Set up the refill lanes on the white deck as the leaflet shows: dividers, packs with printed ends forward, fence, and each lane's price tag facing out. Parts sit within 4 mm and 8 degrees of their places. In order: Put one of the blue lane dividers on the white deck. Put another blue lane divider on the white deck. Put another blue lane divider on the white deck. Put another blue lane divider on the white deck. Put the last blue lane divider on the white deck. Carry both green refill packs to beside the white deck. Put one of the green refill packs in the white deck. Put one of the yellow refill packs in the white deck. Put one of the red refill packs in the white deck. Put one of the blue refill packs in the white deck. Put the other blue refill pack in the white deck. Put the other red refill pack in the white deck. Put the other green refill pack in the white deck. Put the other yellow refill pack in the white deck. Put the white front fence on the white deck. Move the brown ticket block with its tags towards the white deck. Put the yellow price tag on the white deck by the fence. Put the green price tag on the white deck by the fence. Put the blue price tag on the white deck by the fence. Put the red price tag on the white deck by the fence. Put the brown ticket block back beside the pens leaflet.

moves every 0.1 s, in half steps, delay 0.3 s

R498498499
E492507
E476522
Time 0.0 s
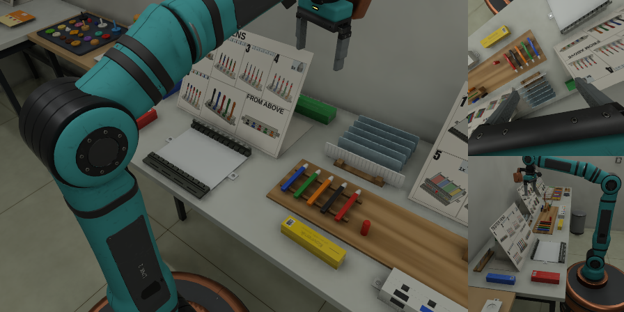C543 R541604438500600500445500584110

E461535
E462534
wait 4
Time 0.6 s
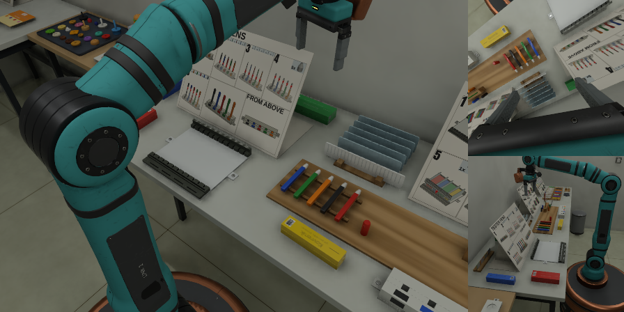C543 R541604438500600500445500584110

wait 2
R502502497500502500500
R513520494500514500500
R529546492500530500460
R550580489500548500460
R565604487500564500460
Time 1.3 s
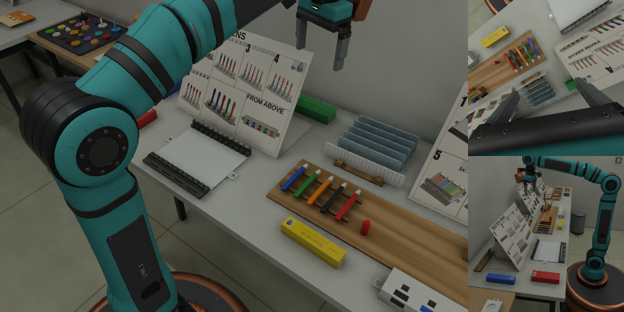C543 R541604438500600500446500584110

R577622485500572500460
R582626483501578498460
R582628482501580498474
R582630482500580498500
R583630484500580498500
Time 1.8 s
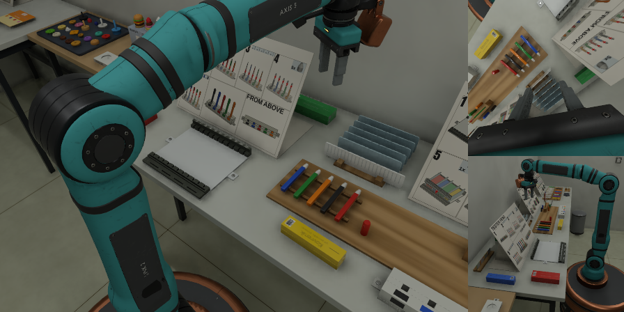C543 R550618436499600500472500596042

R584630483500578498500
R583630485500578498500
R581626484500576498500
R569610486500568500500
R554586488500554500500
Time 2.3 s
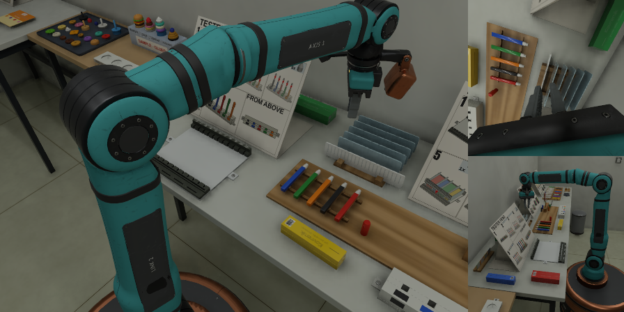C543 R566643433500600500524500597016

R533554492500534500500
R515526494499518498500
R506508498
hold
R500498500
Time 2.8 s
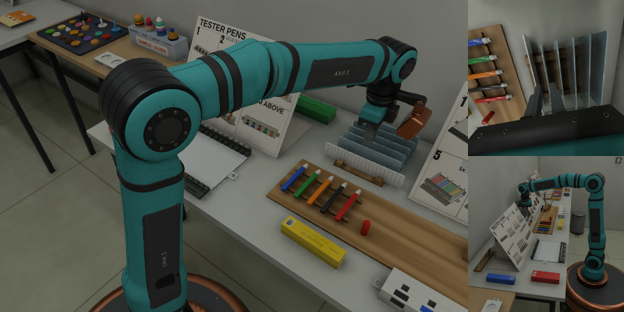C543 R579663431499600500561500579016

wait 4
R496496498
hold
hold
R499512498
R500530500
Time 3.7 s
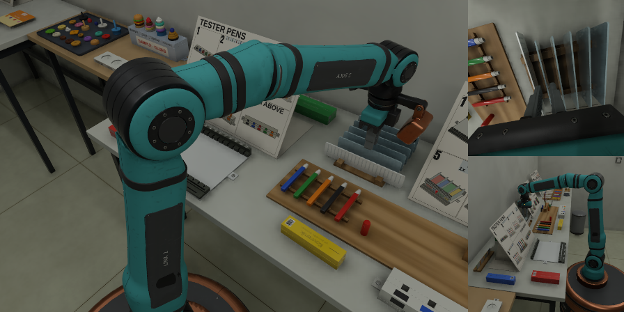C543 R580664431500600500564500577016

R500544500
R498546501
R497534500
R497518500500500500484
hold
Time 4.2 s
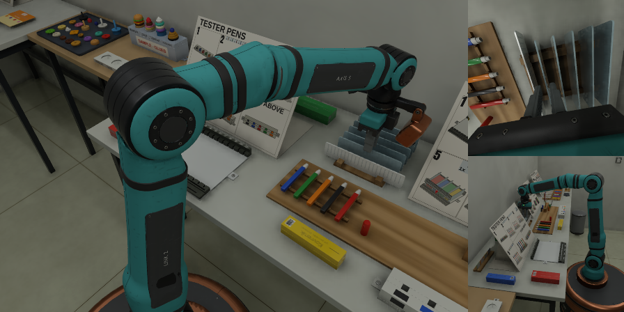C543 R580667431500600500564500577016

hold
hold
R499494498
R499472498
R494444499
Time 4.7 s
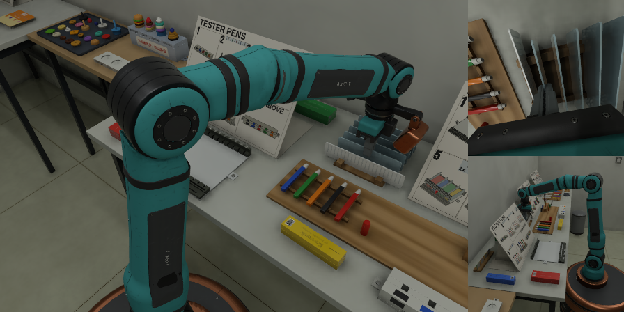C543 R580672431500600500564500577002

R476418499
R453406500502496499500
R419422502502482499500
R392446504500466500500
R368474505500454500500
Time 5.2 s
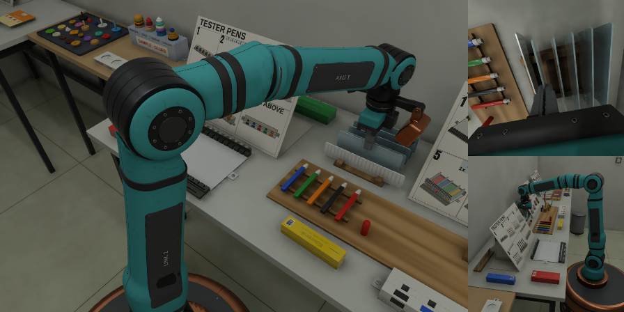C543 R579664431500600500564500577002

R353492505501452502500
R347500504501452502500
R345504504501454502500
R344504506501454502500
R344504507501454502500
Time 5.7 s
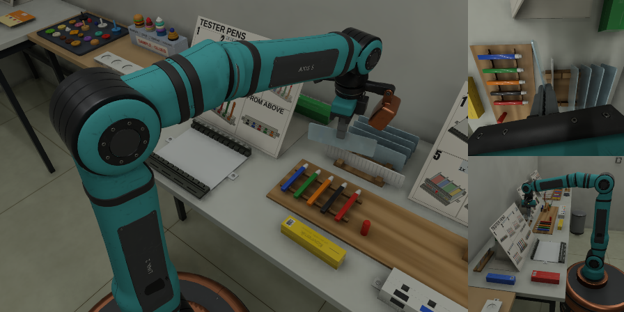C543 R557656432501600500545500589002

R343504509501454502500
R344504511500454500500
R344506516500452500500
R346506522500452502500
R346506529500450502500
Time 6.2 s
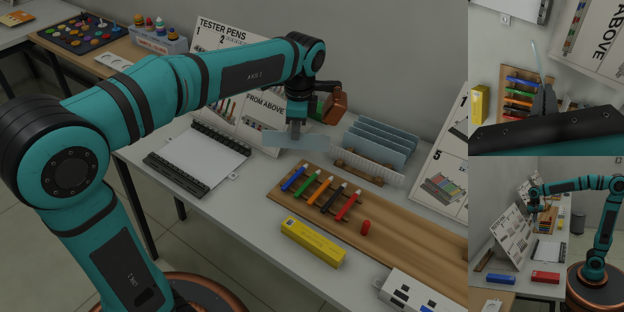C543 R528657434500600500516500599002

R348506533500448502500
R349504539500448502500
R349506543502446502500
R351506550502446502500
R352506555501446502500
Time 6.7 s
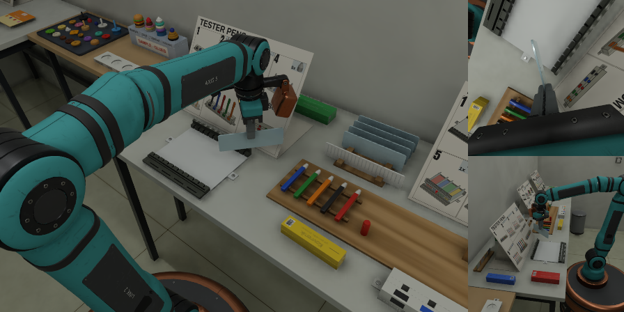C543 R500659439501600500484501599002

R354506559501446503500
R356506562501446503500
R357506563501446503500
R361506562501446503500
R380510554500452503500
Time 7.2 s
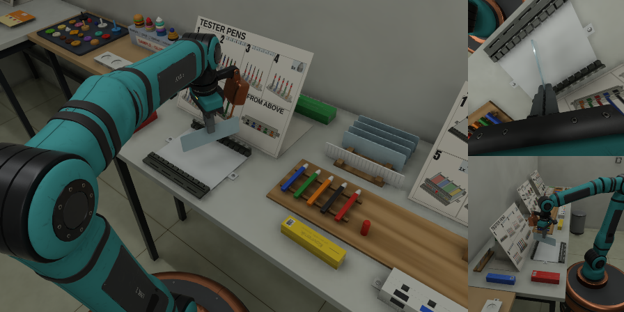C543 R472660448501600500451501587002

R405518543500462503500
R437532529501476501500
R461540517501486501500
R480534507
hold
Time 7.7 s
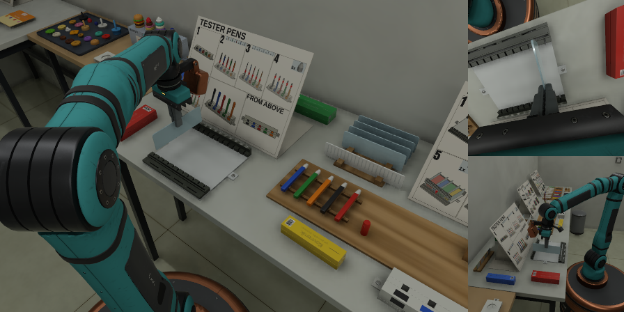C543 R450663459500600500426501568002

hold
hold
hold
hold
R499496498
R500496500
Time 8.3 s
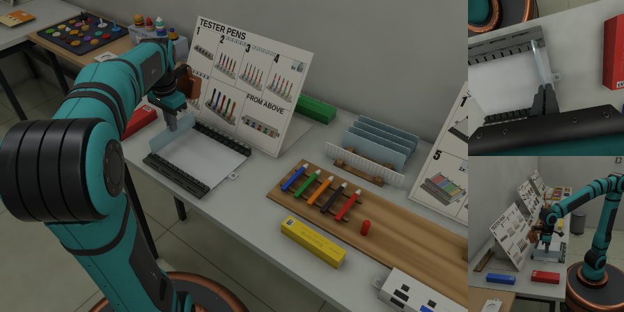C543 R446668460500600500423500564002

R500500500
R503506500
R501508502
R500506503
R495502504
hold
R496504501502500499500
R499504498
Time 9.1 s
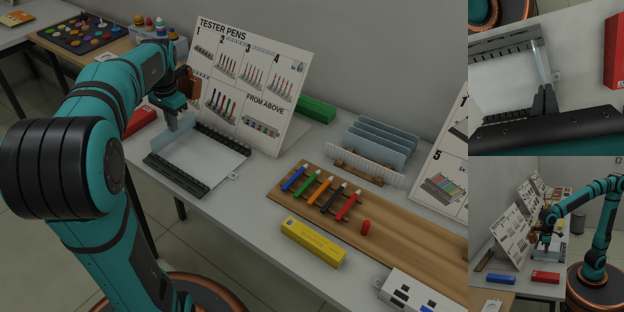C543 R446669461500600500424500564002

R500508497
R500510497
R500512497
R500510497
hold
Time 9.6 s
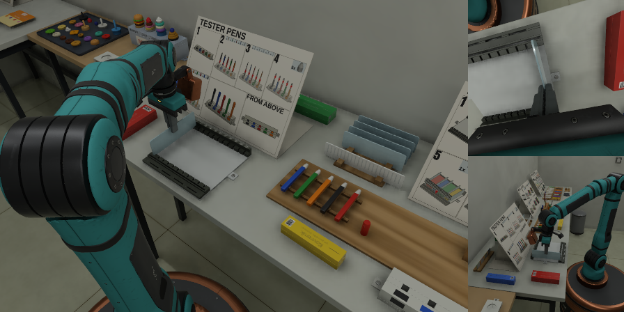C543 R446670461501600500424500564002

hold
hold
R499498498500500500514
hold
hold
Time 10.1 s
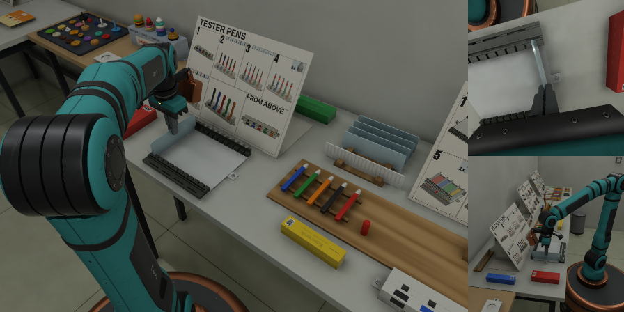C543 R446672461500600500423500564002

hold
R500488497
R500464497
R506442495502502499500
R521434488500508500500
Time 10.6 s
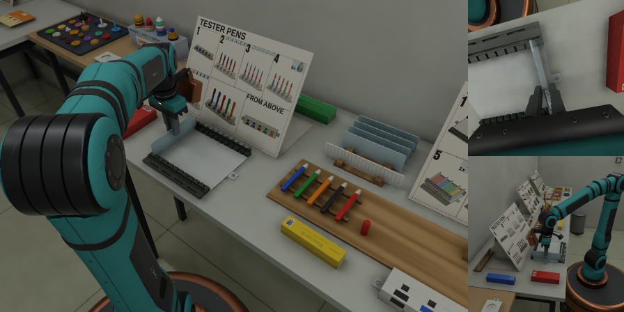C543 R446672461500600500424500564016

R549442477500518500500
R585464464500532500500
R615482454500544500500
R635494444500552500500
R643498439500554500500
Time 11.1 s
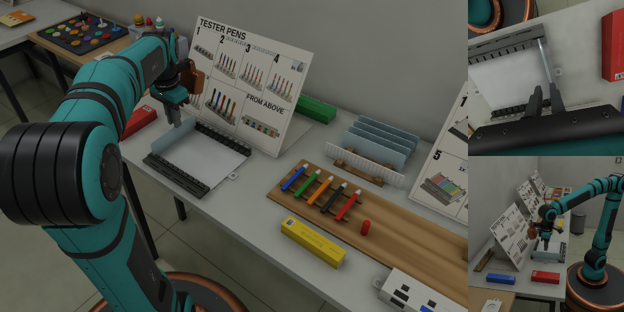C543 R450663460500600500427500568016

R647502438500556497500
R649502442499556497500
R651502445499556497500
R652502450499554497500
R654502454499554497500
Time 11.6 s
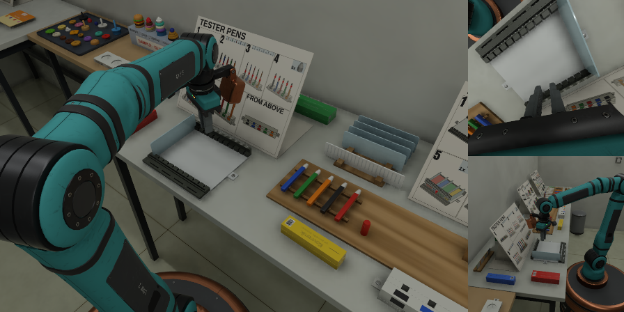C543 R475662450499600501453499588016

R656502460499552497500
R657502465499552498500
R657502471498550498500
R660502475498550498500
R661502480500548498500
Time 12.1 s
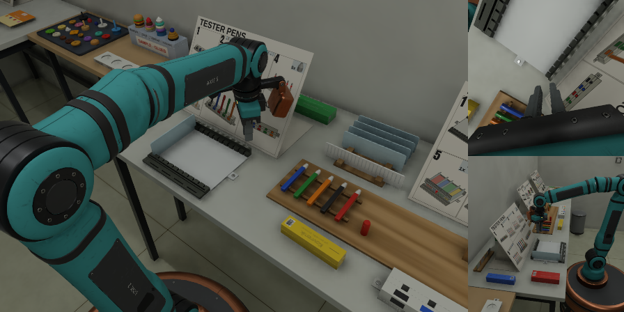C543 R504662441500600501486499599016

R662502486500548498500
R660502492500546498500
R661502494500546498500
R661502496500546498500
R661502497499546498500
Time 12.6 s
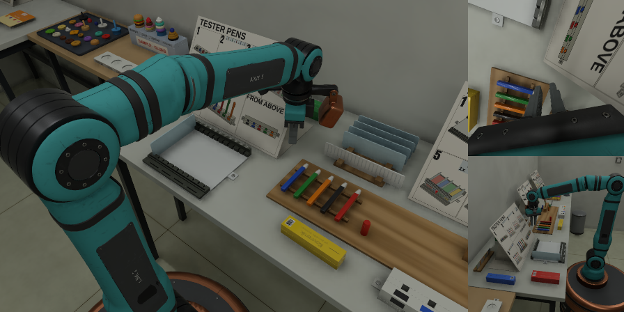C543 R533663437499600501518500598016

R660502498499546498500
R662502498499546498500
R650502499499542498500
R630502499499536498500
R596500498499528498500
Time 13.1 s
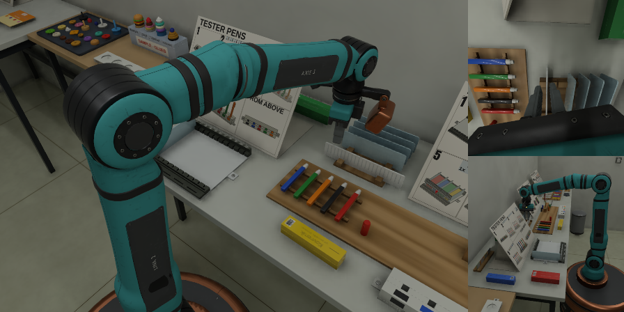C543 R563663437500600500546500589016

R559500497
hold
hold
hold
hold
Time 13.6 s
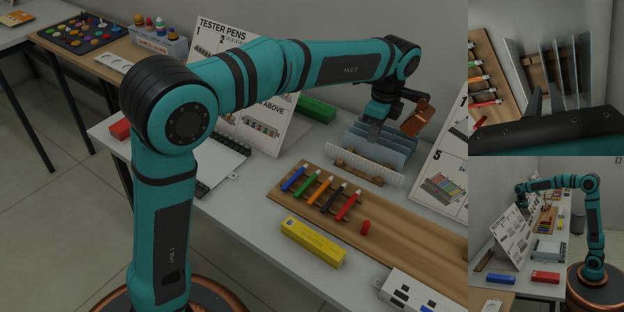C543 R584664437500600500563500578016

R500514500
R498530501
R497544500
R497546500
R499534498
R499518498500500500484
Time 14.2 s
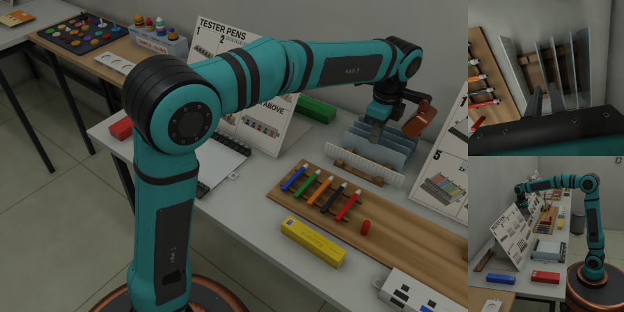C543 R585666437500600500564500577016

hold
hold
hold
R497496500
R497472500
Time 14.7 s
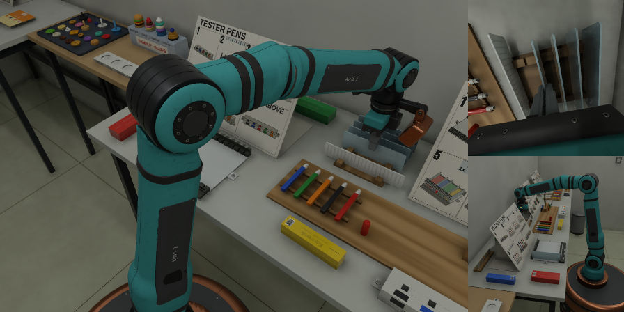C543 R585672437500600500564500577002

R494444499
R477416498
R452406495500496500500
R417422493500480500500
R387448492500462500500
R363476491501450502500
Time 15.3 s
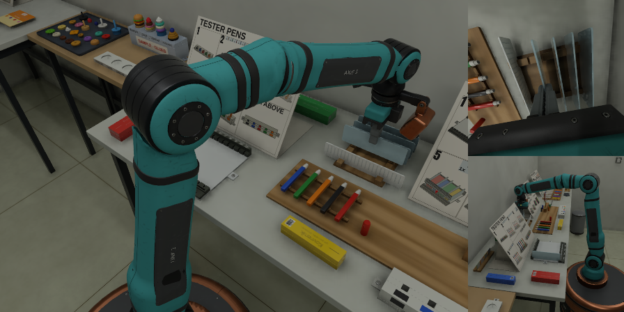C543 R584664437500600500564500577002

R351492490501448502500
R346500489501450502500
R343502489500452500500
R342504488500452500500
R341504490500452500500
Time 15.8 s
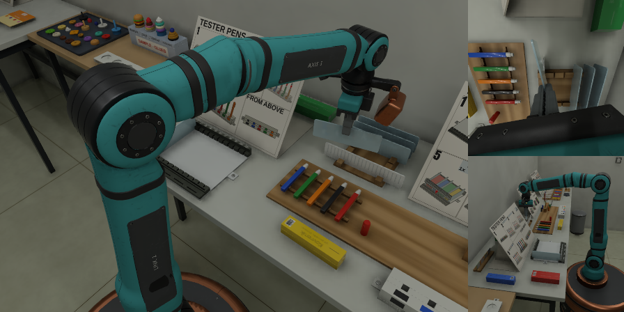C543 R562657436500600500543500590002

R341506493501450502500
R341506497500450502500
R343506505500448502500
R342506511500446502500
R342506518500444502500
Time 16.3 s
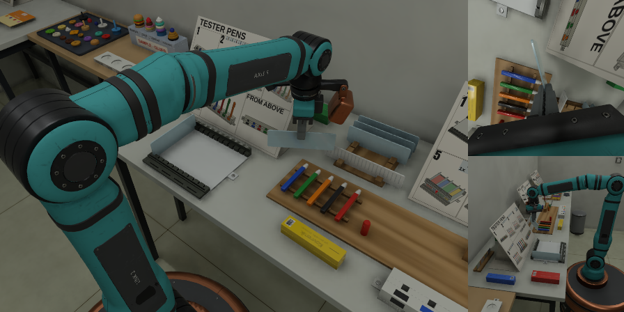C543 R532658434501600500513500599002

R343506523500442502500
R343504529502442502500
R344506536502440502500
R347506542501440502500
R349506547501438503500
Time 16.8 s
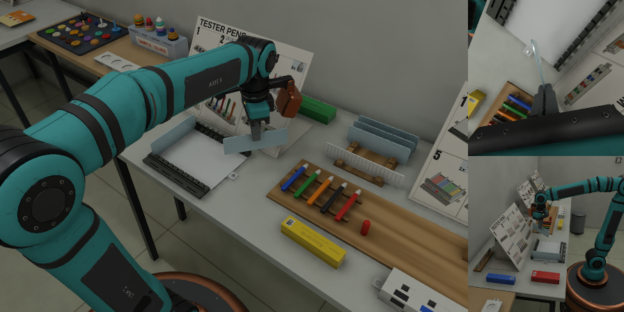C543 R503659437501600499477501597002

R350506550501438503500
R352506548501440503500
R373510542501448503500
R400518533502458501500
R433530523501472501500
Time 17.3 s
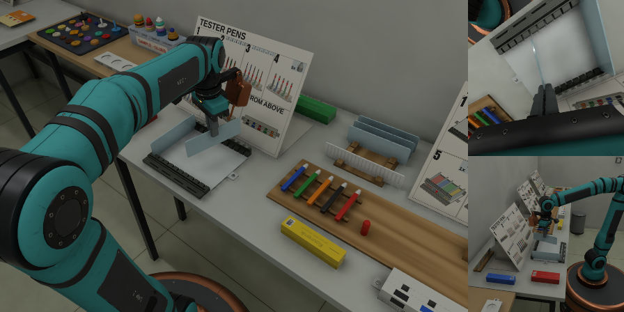C543 R475661445501600500441501581002

R457540513
R477534507
hold
hold
hold
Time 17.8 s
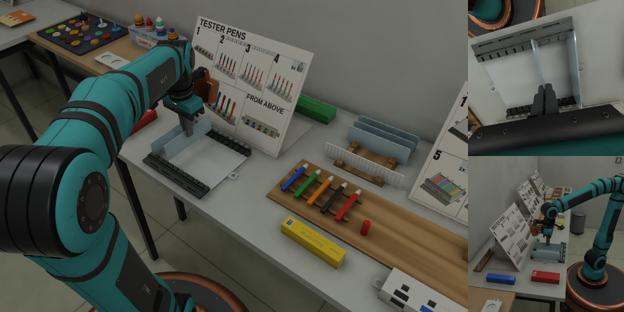C543 R459666450500600500424500565002

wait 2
R500502500
R501506502
R501508504
R498504504
R495502504
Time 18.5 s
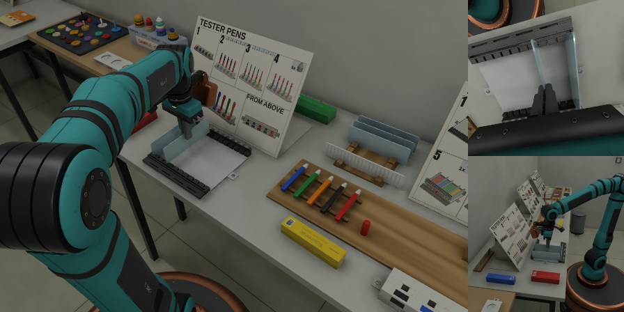C543 R458668451500600500424500565002

R494502502
R497504500
R499504498
R500508497
R500512497
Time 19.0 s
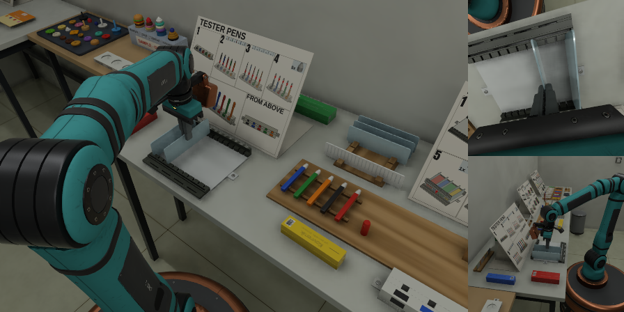C543 R458669452501600500424501565002

R502512499
hold
R499504498
hold
hold
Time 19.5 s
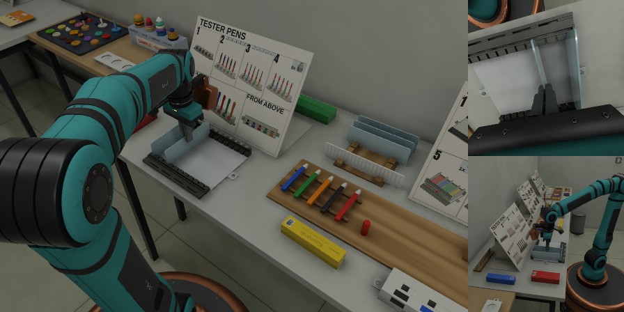C543 R458671452500600500424500565002

hold
R499498498500500500514
hold
hold
hold
hold
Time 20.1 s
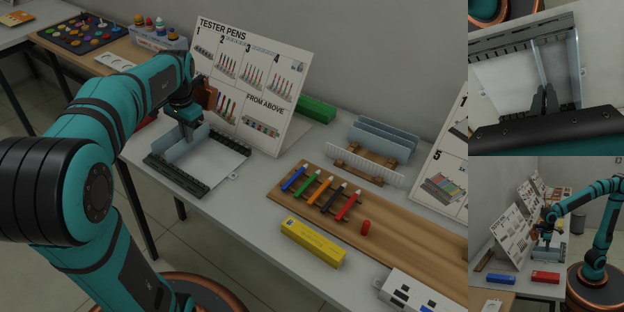C543 R458672452500600500424500565015

R500482497
R500456497
R505438496502502499500
R513432494502506499500
R541448486500516500500
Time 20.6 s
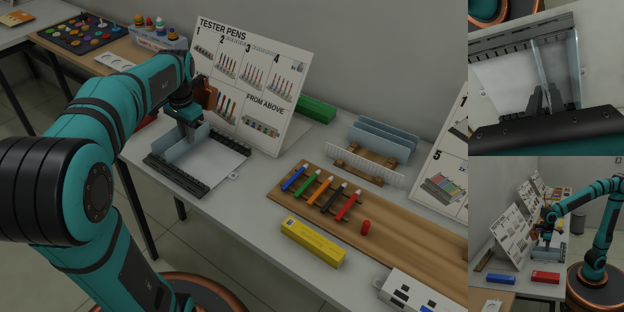C543 R458671452500600500424500565016

R578468478500530500500
R612484467500544500500
R634494460500554500500
R647498456500558500500
R652500455500560500500
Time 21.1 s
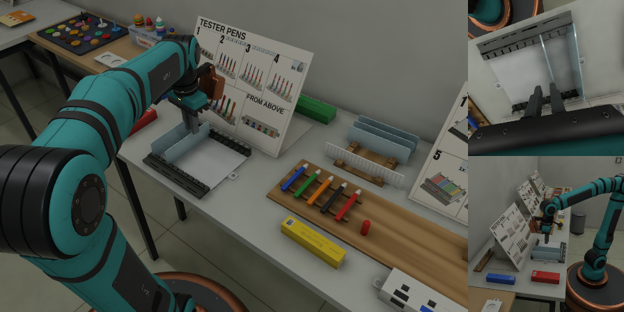C543 R465661450500600500430500571016

R655500458498560499500
R656500461499560497500
R658500466499560497500
R658500473499558497500
R661498479499558498500
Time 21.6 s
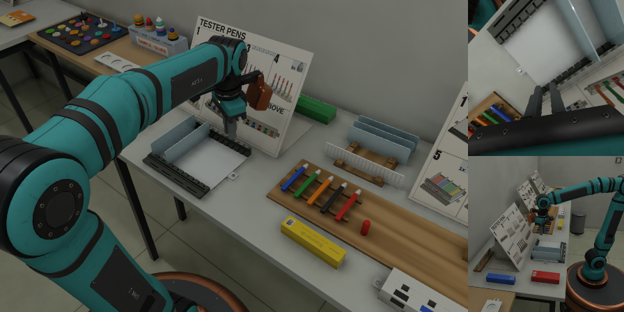C543 R492661442499600501461499592016

R661500485498556498500
R663498492498554498500
R660500498498552498500
R660500503498550498500
R661500508500548498500
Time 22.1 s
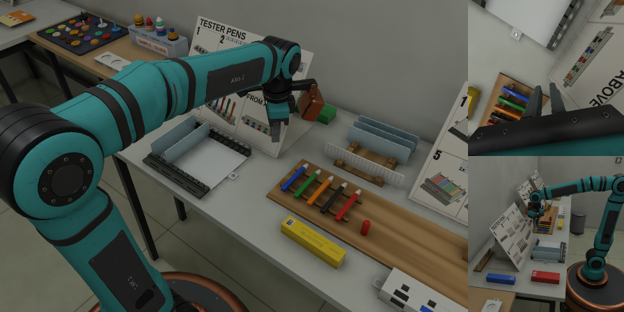C543 R521661438499600500498500600016

R661500511500548498500
R660500514500548498500
R661500512499548498500
R659500513499548498500
R657498513499546498500
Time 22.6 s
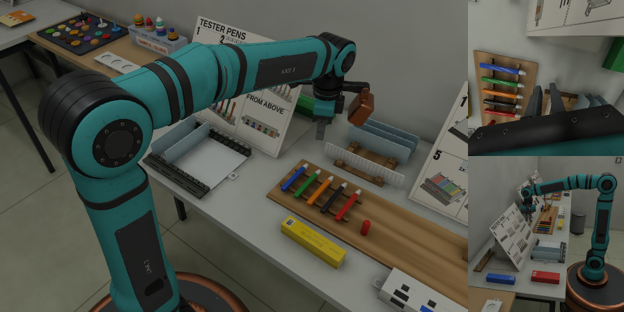C543 R552661439499600500529500596016

R648500512499544498500
R622506512499536498500
R585514507499526498500
R548516502
R523512500
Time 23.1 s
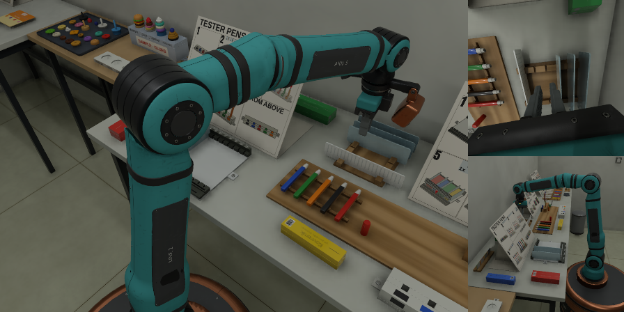C543 R581662442499600500557500582016

R508506501502502499500
hold
hold
hold
R499514498
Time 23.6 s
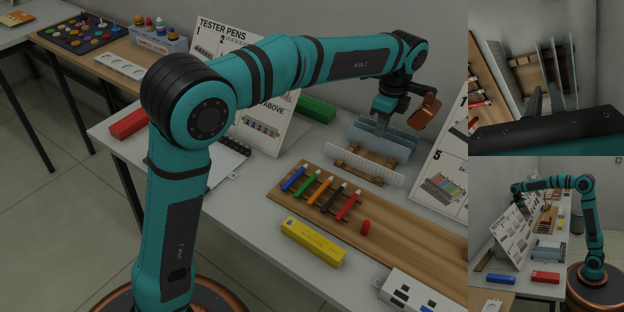C543 R590664443500600500564500577016

R499530498
R499544498
R497546500
R497534500
R497518500500500500484
hold
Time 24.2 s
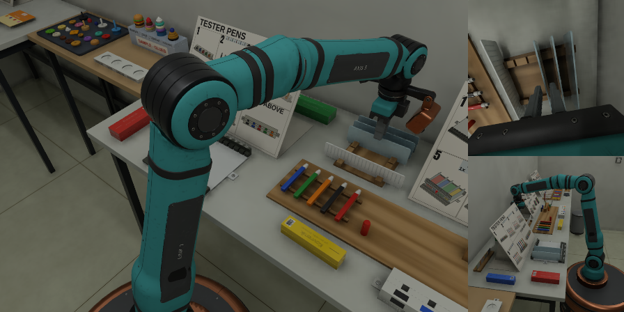C543 R590668443500600500564500577016

hold
hold
R499494498
R499472498
R493444498
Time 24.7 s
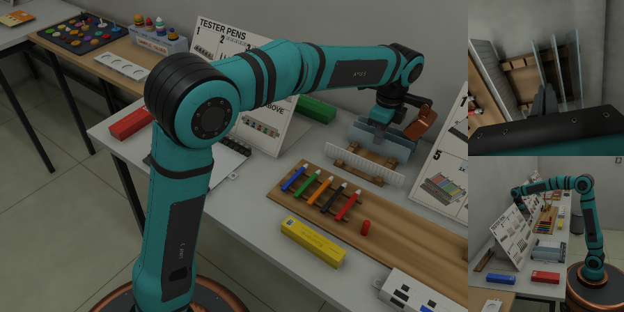C543 R590672443500600500564500577002

R478418495
R454406491500498500500
R422422487500482500500
R394448484500464500500
R371474480500452500500
R359490478500448500500
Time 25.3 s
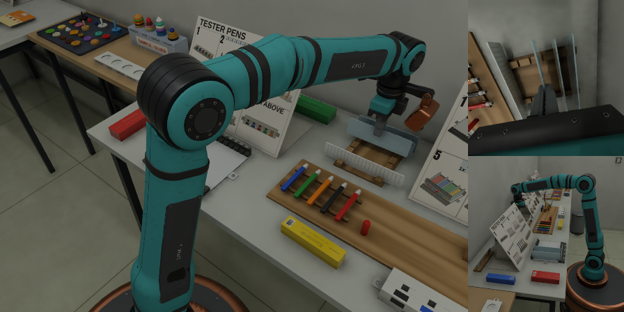C543 R587663442500600500564500577002

R351498477500450500500
R347502477500452500500
R347504476500452500500
R346504476501452502500
R347506478501452502500
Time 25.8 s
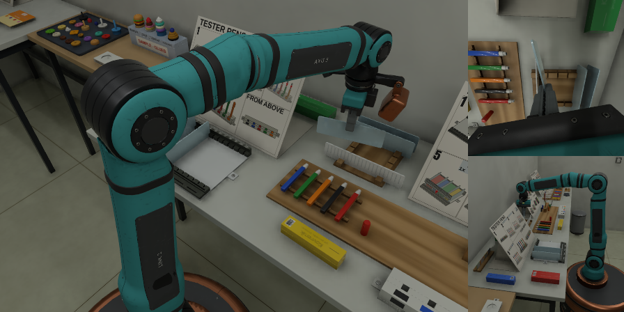C543 R565657439501600500541500591002

R346506483500450502500
R346506488500448502500
R345504494500446502500
R344506502500444502500
R346506508500442502500
